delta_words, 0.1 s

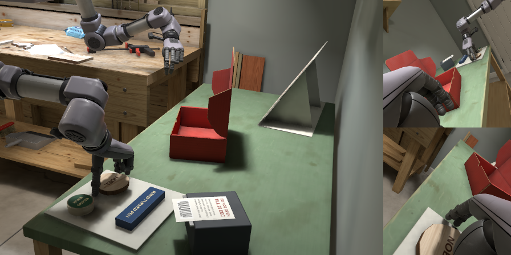R -173 492 800, 0 100 1, 43 -1 90, 96, tips 15 -12 123, 26 106 124, 5 106 125, -11 40 66, -27 37 59. L -73 372 1419, -2 92 -39, -19 38 91, 33, tips 15 -23 124, 23 -70 125, 5 -71 126, -11 -40 66, -27 -38 60. Base. Camera 515, 2 39 92, 100 -5 0

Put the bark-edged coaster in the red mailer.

R right 0 tipaway 0 close 2t500507501i500497500m500496500r500500500l500500500 L right 0 close 1t500500500i500500500m500499500r500500499l500500500 B500500500
